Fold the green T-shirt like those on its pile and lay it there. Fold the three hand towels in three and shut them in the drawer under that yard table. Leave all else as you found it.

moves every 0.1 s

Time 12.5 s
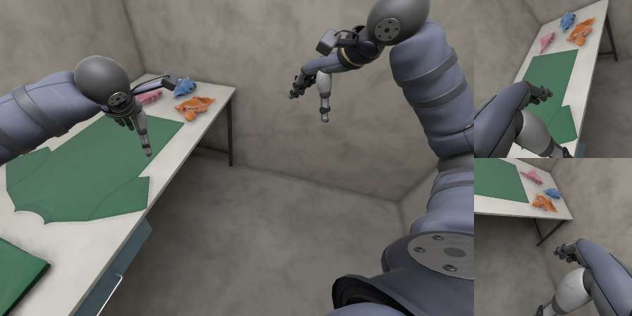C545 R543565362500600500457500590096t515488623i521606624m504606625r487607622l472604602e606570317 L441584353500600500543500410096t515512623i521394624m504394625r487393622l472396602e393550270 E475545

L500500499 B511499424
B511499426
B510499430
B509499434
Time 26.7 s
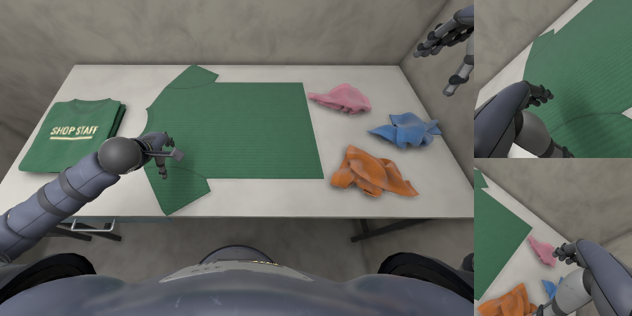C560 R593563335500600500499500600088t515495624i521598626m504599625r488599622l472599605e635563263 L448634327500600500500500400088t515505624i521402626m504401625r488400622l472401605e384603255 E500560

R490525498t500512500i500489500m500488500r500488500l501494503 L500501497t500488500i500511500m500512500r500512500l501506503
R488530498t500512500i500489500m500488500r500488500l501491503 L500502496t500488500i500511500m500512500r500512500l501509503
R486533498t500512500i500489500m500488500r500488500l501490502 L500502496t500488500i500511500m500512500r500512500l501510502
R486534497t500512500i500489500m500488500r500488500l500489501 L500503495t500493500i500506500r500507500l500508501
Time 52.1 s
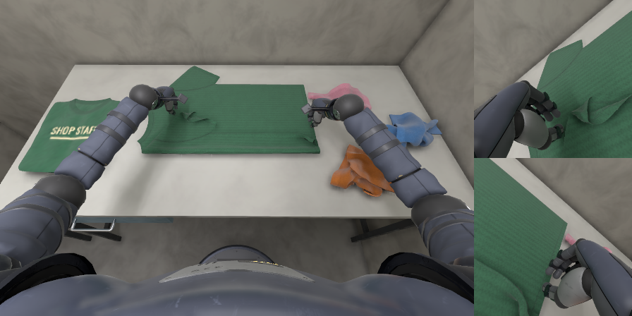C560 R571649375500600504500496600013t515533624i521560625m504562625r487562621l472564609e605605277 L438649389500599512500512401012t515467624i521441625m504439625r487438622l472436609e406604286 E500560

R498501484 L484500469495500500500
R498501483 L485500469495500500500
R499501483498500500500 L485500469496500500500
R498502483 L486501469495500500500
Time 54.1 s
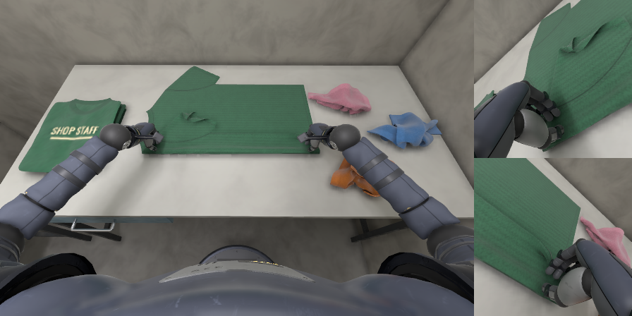C560 R568660356500600500500500600014t515532625i521561626m504561626r487562621l472564609e609609262 L424660356500600501500501400014t515468625i521439625m504439625r487438622l472436609e386603261 E500560

R500509500499500501500 L500506499499500500500
R500505500
Ri500501500
hold
hold
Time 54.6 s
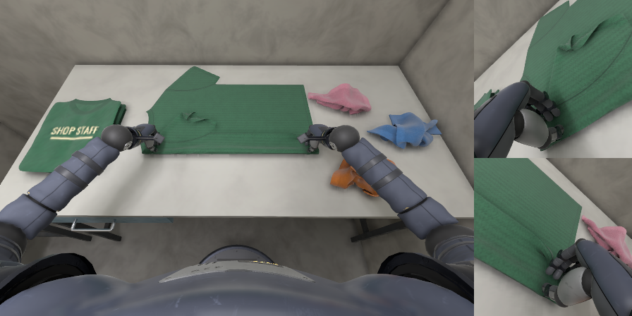C560 R568661357499600500500500600013t515532625i521560625m504561625r487562621l472564609e609609263 L424661356500600500500500400014t515467625i521438625m504439625r487438622l472436609e387603261 E500560

Ri500502500 L500502501
hold
Rt500500499m500502500 Lt500501499
Rm500502501
hold
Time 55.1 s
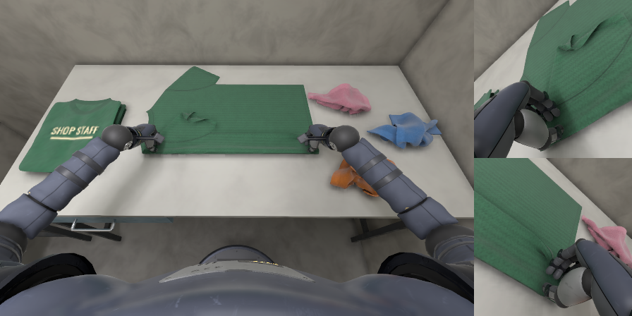C560 R568661357499600500500500600014t515533624i521561625m504561625r487562621l472564609e609609263 L424661357500600500500500400014t515468624i521439625m504439625r487438622l472436609e387603261 E500560

Rm500502501r500497500l500497500 Lt499501500
Rt500504499i500499500m500501500r500495500l500495500 L500501500t500501500r500503500l500502500
R500504500t501509498i500497499m500499499 Lt500497499i500503499m500502499r500506500l500506500
Rt501511497i500495498m500498499 Lt501492498i500505499m500503499
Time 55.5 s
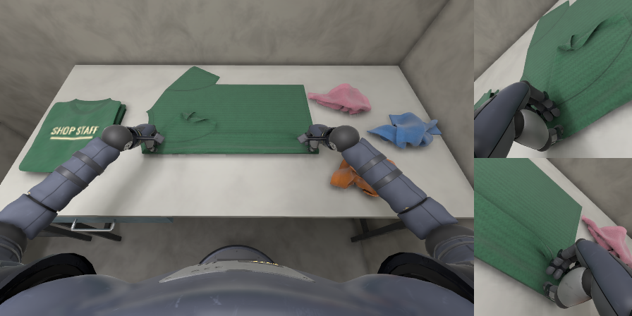C560 R568661357499600500500500600010t515536623i521560625m504561624r487558621l472560610e609609263 L424661356500600500500500400013t515467623i521439625m504439625r487441622l472438609e387603261 E500560

Ri500496499 Lt501492498
Rt500504499 Lt501493499i500504499
Rt500501500m500500501 Lt500497499r500501500l501501500
Rt500499501 Lt500501501i500501500m500501500r500502500
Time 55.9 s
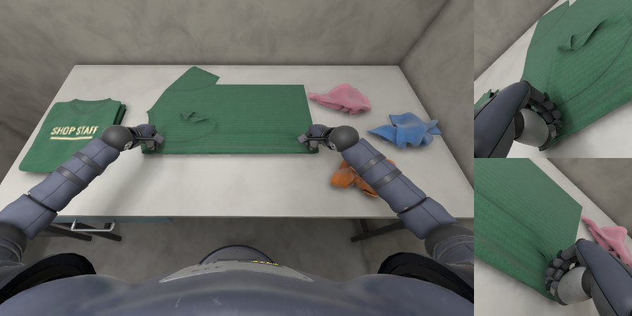C560 R568661357499600500500500600001t516542621i521557624m504559624r487557621l472559609e609609263 L424661356500600500500500400001t516459621i521444624m504442624r487444622l472442609e387603261 E500560

Rt499498501i500501500r500499500l500499500 Lt499503501i500499500l500502500
Rt499496501i500502501 Lt499504502i500498501
R501503495t499496501m500501501 L500501496t499504502r500501500
R501503487t499496501i500502501r500499500 L500501489t500504501l500501500
R501503481t499496501 L500501483t500503501r500502500
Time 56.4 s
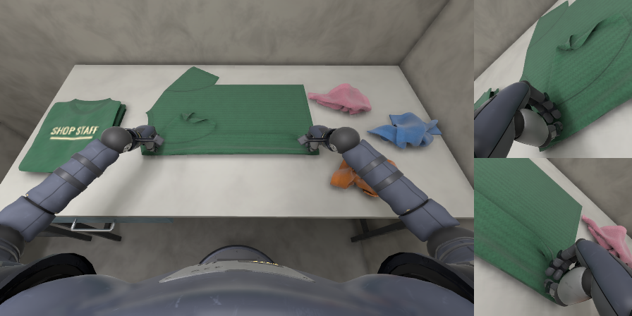C560 R568661355499600500500500600006t516538623i521558625m504560624r487556621l472558609e610609260 L424662354500600500500500400005t515463623i521443625m504442624r487446622l472444609e386603259 E500560

R500504479i500502500 L500501481m500501501l500501500
R500504479 L500501481
R501503480t500498501i500502501 L500502481
R501503480499500499500 L500503481l500501500
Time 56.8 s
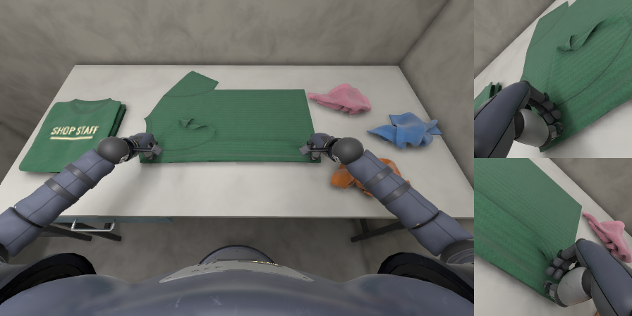C560 R568661347499600500500500600009t515536623i521559624m504560624r487555621l472558609e613608254 L424662346500600500500500400005t516463624i521443625m504443625r488448622l472445609e383602253 E500560

R501504480t500498501 L500503481
R500504479m500500501 L500502480
R500503479l500499500 L499502480
R500504479 L499503481
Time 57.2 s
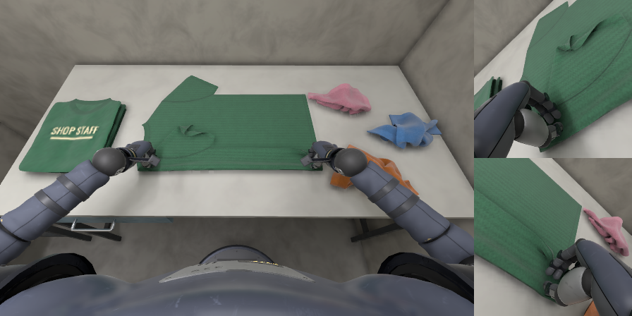C560 R568661338500600501500499600009t515535624i521559625m504561625r487555621l472558609e616607248 L424662338500600500500500400005t516463624i521443625m504443625r488448622l472446609e380599247 E500560

R500504480 L500503481
R501504483r500499500 L500503484
R501504491 L500503491
hold
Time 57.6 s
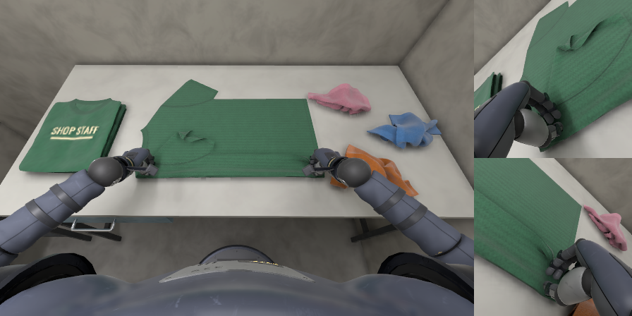C560 R568661332500600501500499600009t515535624i521559625m504560625r487555621l472557609e618605244 L424662332500600500500500400005t516463624i521443625m504443625r488448622l472446609e378597243 E500560

R500504499
Ri500501500
hold
R500504495 L500502496
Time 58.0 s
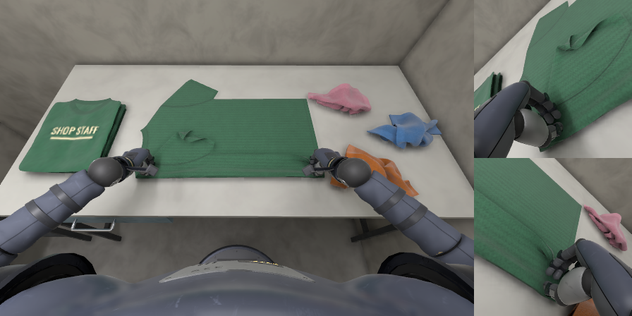C560 R568661332500600501500499600009t515535624i521559625m504560625r487555621l472557609e618605244 L424662332500600500500500400005t516463624i521443625m504443625r488448622l472446609e378597243 E500560

R500504487 L500503488
R500504480 L499503482
R500504477 L499502479
R501504478 L500503480
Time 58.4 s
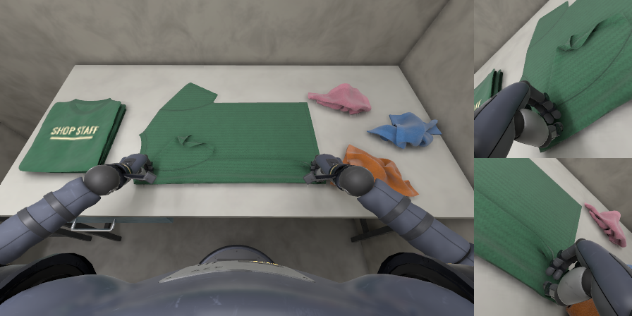C560 R568661325500600501500499600009t515535624i521559625m504560625r487555621l472557609e619603239 L424662325500600500500500400005t516463624i521443625m504443625r488448622l472446609e376594238 E500560

R501504479 L500503481
R500504479 L499503481
R500504478 L500503480
R500504478 L500503480
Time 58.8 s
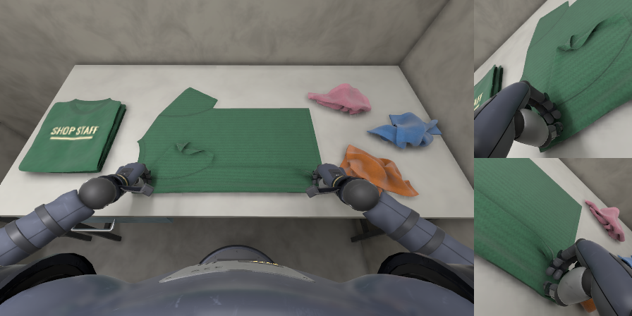C560 R568661317500600501500499600009t515535624i521559625m504560625r487555621l472557609e622600232 L424662317500600500500500400005t516463624i521443625m504443625r488448622l472446609e374591233 E500560

R500503478498501500500 L500503480
R501503479 L500503480
R501504479 L499503480499501500500
R500503482 L499503484
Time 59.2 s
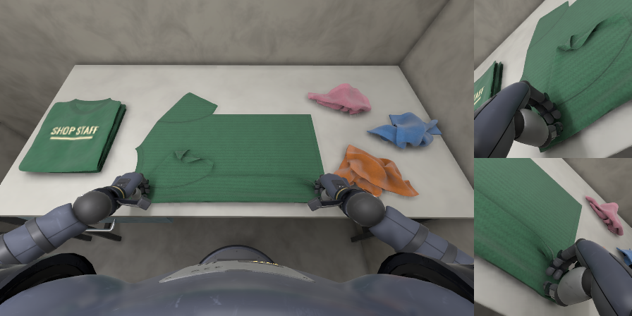C560 R568661308500600500500500600009t515535624i521559625m504560625r487555621l472557609e623597226 L424662309500600500500500400005t516463624i521443625m504443625r488448622l472446609e372586228 E500560

R500503490 L500503491
hold
hold
hold
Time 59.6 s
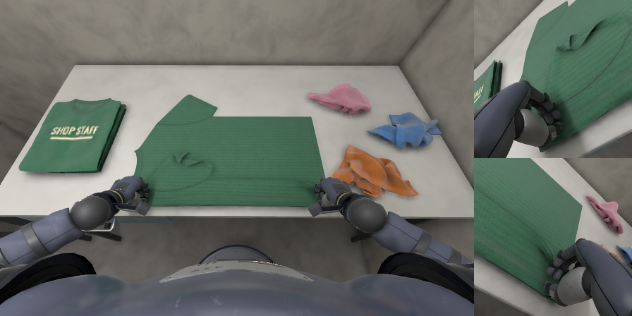C560 R568661306500600500500500600009t515535624i521559625m504560625r487555621l472557609e624596225 L424662306500600500499500400005t516463624i521443625m504444625r488448622l472446609e372585227 E500560

hold
R501497499 L500496501500499500500
R501491500t500497501i500503501m500502501r500503501l500503500 L500489502t499504501i500497501m500497501r500497500l500496501
R500482503500499501500t500493500i500507500m500506500r500509500l499509500 L501481505t499508501i500492501m500492500r500493500l499489501
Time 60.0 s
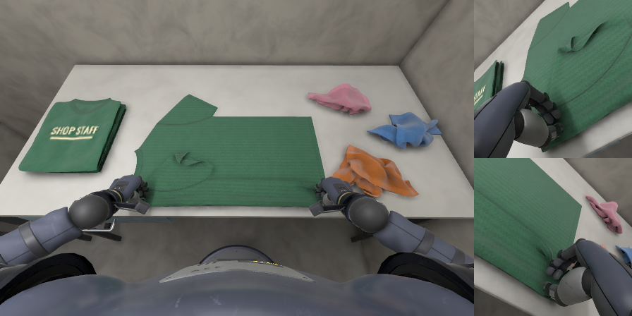C560 R568659305500600499501501600011t515534624i521560625m504561625r487555622l472558609e625595225 L424659307500600500500500400007t515465624i521442625m504443625r488447622l472445609e371584227 E500560

R500476506t500490500i500509500m500509500r500510500l499513500 L502474509t500511500i500489500m500488500r500483500l500486500
R501474512i500508500l501511500 L503472516i500490500m500490500
R501476518r500509500l501507500 L506474523m500494500l501493499
R501479522t500498500 L507478528r500496500l501495500
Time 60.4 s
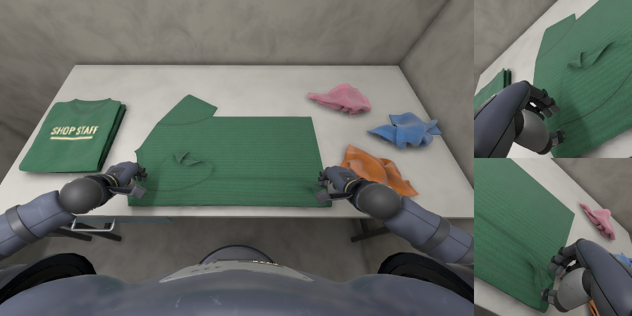C560 R569649311499600499500501600029t515525624i521569625m504569625r487566622l472571610e628592231 L426648313500600500500500400029t515475624i521431625m504431626r487431622l472431609e369582233 E500560

R502482524 L507482531
R502485525r500501500 L508484533l500498500
R501488525 L508485533
R501489526 L508488533
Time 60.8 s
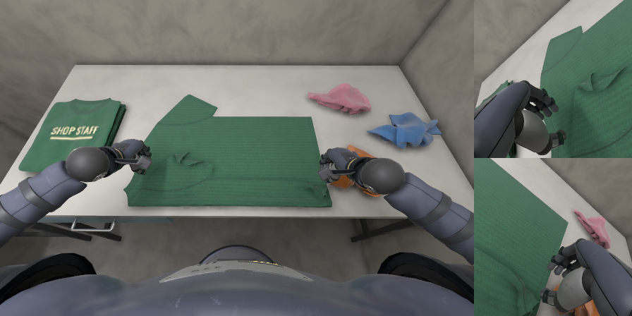C560 R569642321499600499500501600031t515524624i521570625m504570625r487570622l472572610e627594239 L429640327500600500500500400031t515476624i521430625m504430625r487430622l473428609e374591243 E500560

R502490526 L508489534
R502491526 L508490535
R502491527 L508491535
R501492527 L508492535
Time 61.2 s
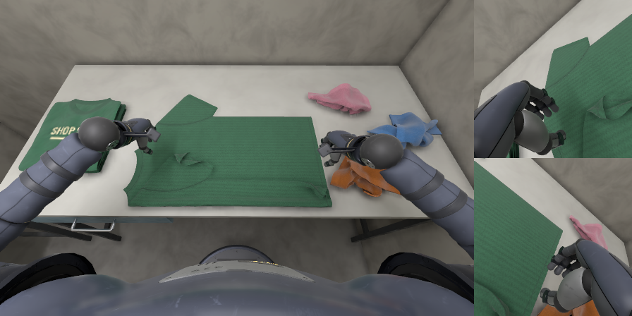C560 R570637333499600499500501600031t515524624i521570625m504570625r487570621l472572610e624597248 L433636343500600500500500400031t515476624i521430625m504430625r487430622l472428609e381598257 E500560

R501492526 L508492535
R502493526 L507493535
R502493527 L507494535
R502493527 L508494536
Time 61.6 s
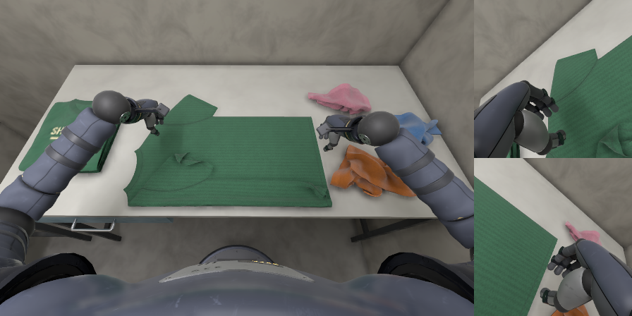C560 R570634345499600499500501600031t515524624i521570625m504570625r487570621l472572610e620600258 L436633359500600499500499400031t515476624i521430625m504430625r487430622l472428609e390602270 E500560

R502493526 L508494536
R502494526 L507495535
R501495526 L507495535
R502494526 L507495535
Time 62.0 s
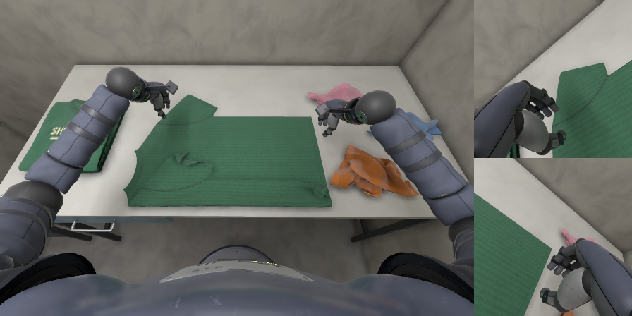C560 R571631357499600499500501600031t515524624i521570625m504570625r487570621l472572610e615601267 L439630375500600499500499400031t515476624i521430625m504430625r487430622l472428609e399601283 E500560

R502494526 L507495536
R502495526 L507496536
R502496526 L507496536
R502496527 L507497536
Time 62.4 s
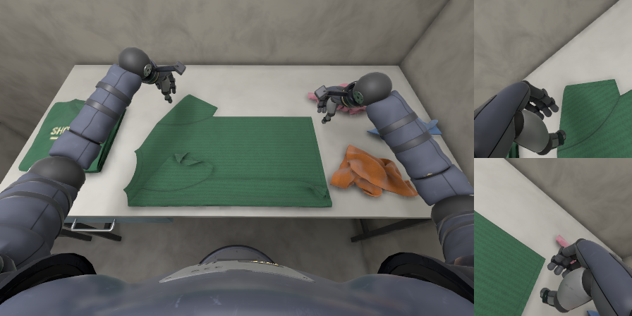C560 R572629368499600499500501600031t515524624i521570625m504570625r487570621l472572610e610600276 L442629391500600499500499400031t515476624i521430625m504430625r487430622l472428609e409597295 E500560

R502496526 L507497536
R501497526 L507497535
R501498525 L507498535
R502498523 L506499533
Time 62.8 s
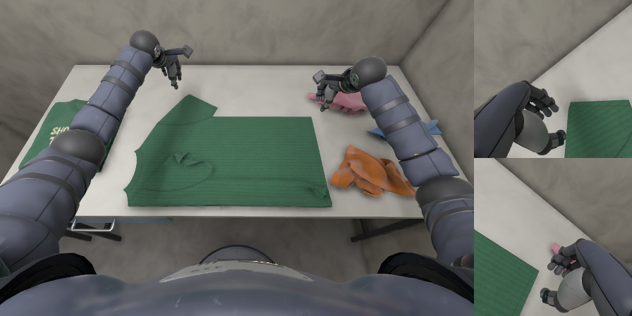C560 R573628380499600499500501600031t515524624i521570625m504570625r487570621l472572610e605599285 L445628407500600499500499400031t515476624i521430625m504430625r487430622l472428609e421589307 E500560

R502498521 L505499529
R501499516 L504499523
R500500511 L503499516501499500500
R501500506 L501500508
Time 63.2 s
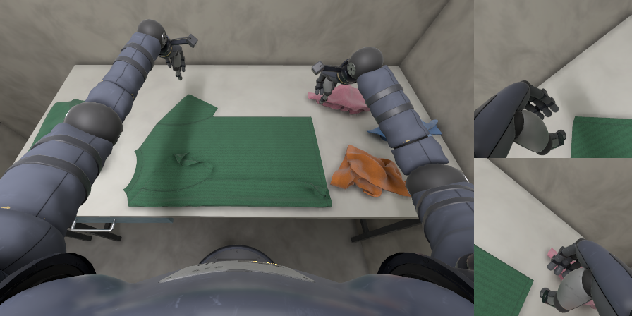C560 R573628388499600499500501600031t515524624i521570625m504570625r487570621l472572610e601597290 L447627417500600499500499400031t515476624i521430625m504430625r487430622l472428609e432579314 E500560

hold
hold
R499500499
R500504500e502502500 L500504500e498502500
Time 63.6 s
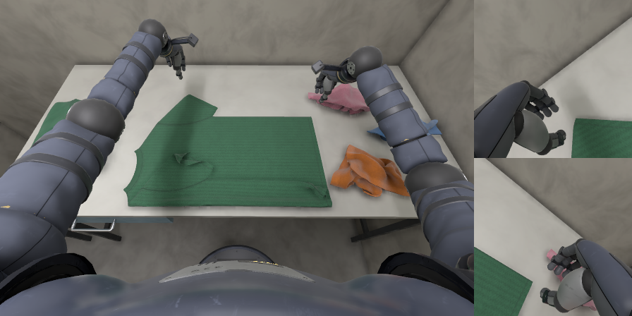C560 R573627388499600499500501600031t515524624i521570625m504570625r487570621l472572610e601597291 L447627418500600500501500400031t515476624i521430625m504430625r487430622l472428609e432578315 E500560

R500510500e502508500 L500510500e498509501
R500517500e501516500 L500517500e500516500
R500522500e500520499 L500522500e501520500
R500524500e500521499 L500524500e502520500
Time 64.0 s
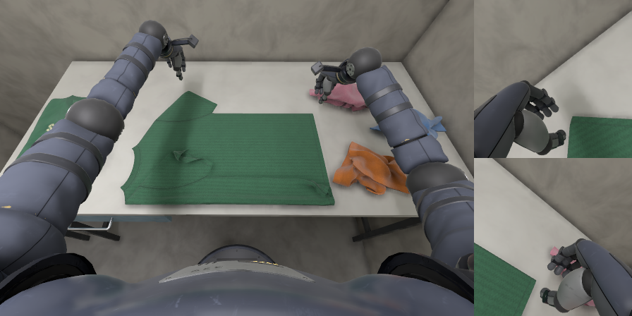C560 R573628388499600499500501600031t515524624i521570625m504570625r487570621l472572610e601597291 L447628418500600500501500400031t515476624i521430625m504430625r487430622l472428609e432578315 E500560

R500521500e500520500 L500521500e501519500
R500519500e500519500 L500519500e500519500
R500519500e500519500 L500518500e500519500
R500519500e500519500 L500519500e500519500
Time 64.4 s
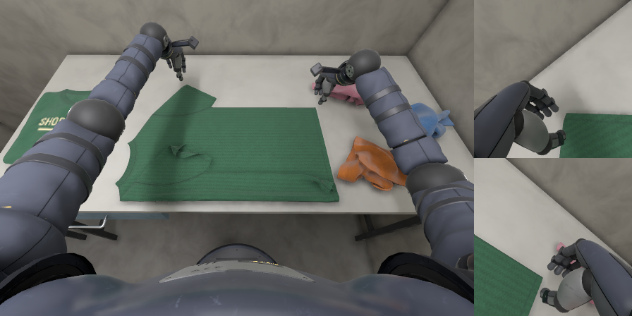C560 R573629388499600499500501600031t515524624i521570625m504570625r487570621l472572610e601597291 L447629418500600500501500400031t515476624i521430625m504430625r487430622l472428609e433579315 E500560

R500519500e500520500 L500519500e500519500
R500518500e500520500 L500518500e500519500
R500518500e500519500 L500518500e500519500
R500518500e500519500 L500519500e500519500
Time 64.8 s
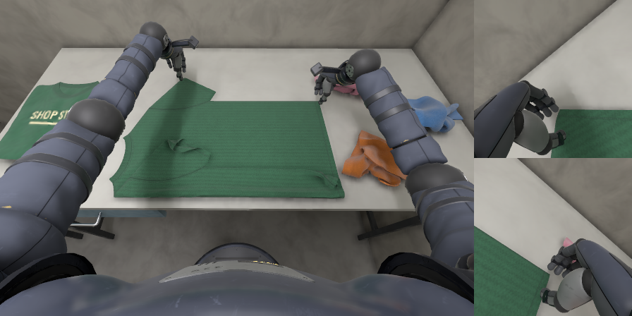C560 R573629388499600499500501600031t515524624i521570625m504570625r487570621l472572610e601597290 L447629418500600500501500400031t515476624i521430625m504430625r487430622l472428609e433578315 E500560

R500518500e500519500 L500519500e500519500
R500516500e501518501 L500516500e499518500
R500511500e501515501 L500510500e498516500
Le499508500
